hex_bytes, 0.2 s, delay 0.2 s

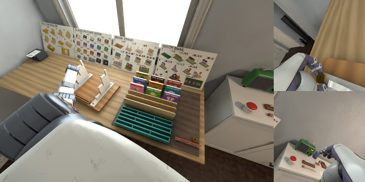R 594 373 47, 32 85 43, 50 -53 68, 96, tips 15 -12 123, 21 106 124, 4 106 125, -13 107 122, -28 104 102. L -534 699 539, 0 100 0, 94 0 34, 25, tips 18 -27 124, 23 -67 125, 6 -66 125, -9 -41 59, -21 -40 53. Base. Head 37 52. Camera 751, 0 79 61, 100 0 0

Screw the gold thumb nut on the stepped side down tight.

800800800800800800000800800800800800800800800800800800800800800800800800800808801CE5F368107867DA7F38427E780083F7ED8028017E280B7FD7DA800800800800800
